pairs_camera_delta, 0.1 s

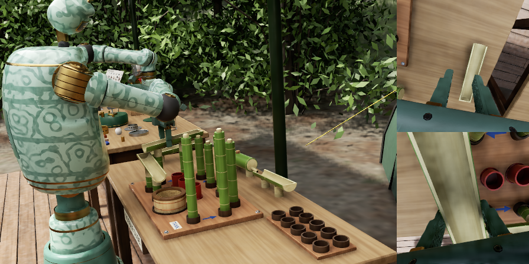R -129 41 1933, 8 97 24, 46 18 -87, 53. L -204 -118 2177, 9 97 23, -37 -18 91, 32. Base. Camera 660, -8 -97 -23

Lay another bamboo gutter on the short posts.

R: position x=+0 y=+1 z=+1 grip=+17 | L: position x=+0 y=+0 z=+0 | base forward=+0 left=+0 turn_left=+0.0
